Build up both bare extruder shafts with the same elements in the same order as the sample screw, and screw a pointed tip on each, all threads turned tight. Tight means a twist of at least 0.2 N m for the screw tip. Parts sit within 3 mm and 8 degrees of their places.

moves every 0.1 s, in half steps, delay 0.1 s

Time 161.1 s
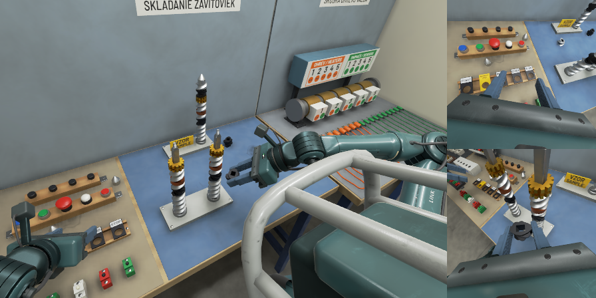C541 R514617360425564517521499598039e630583355 L429627322491564576599500511062e421608208

R449454482498538501500
R449454482501538502500
R451456481500538500500e414424469
R452456483500538500500e412428460
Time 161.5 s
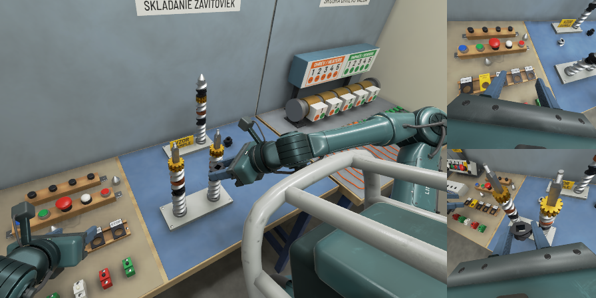C541 R503607355433564536547500588039e613567353 L429627322491564576599500511062e421608208

R450456484500536500500e411438457
R450454484500536500500
R455458484500534500500
R464466487501528502500
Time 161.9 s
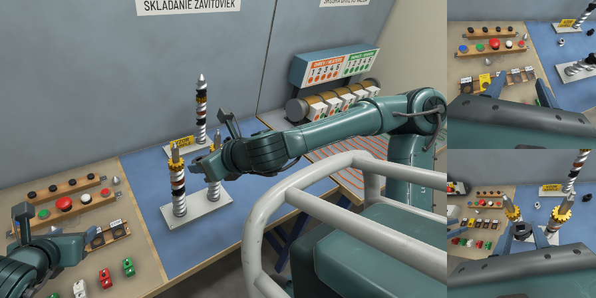C541 R491597351447565555572500570039e590551342 L429627322491564576599500511062e421608208

R475474491501520502500
R487486495500510500500
hold
hold
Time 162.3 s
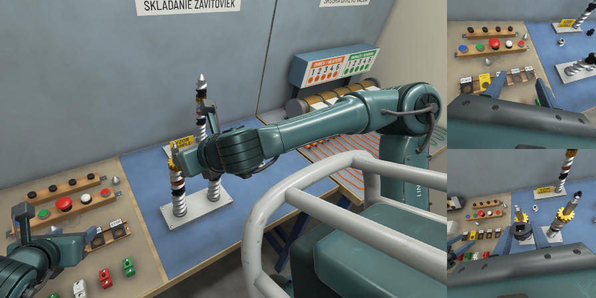C541 R486592349454564561580500560039e584548338 L429627322491564576599500511062e421608208

hold
R493480509
R484460519500502500500
R477456529
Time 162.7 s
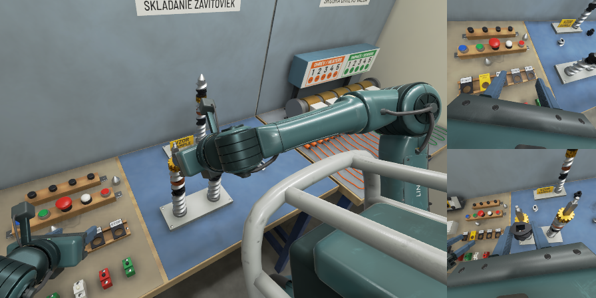C541 R486591349454564561580500561039e584548338 L429627322491564576599500511062e421608208

R471462536
R470480538
R473498535
R485514521
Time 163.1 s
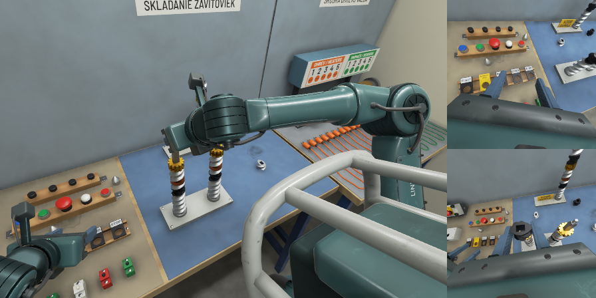C541 R480584356454565561580500560039e579550339 L429627322491564576599500511062e421608208

R494522507
R500524500e497500499
R500526500
R500526500
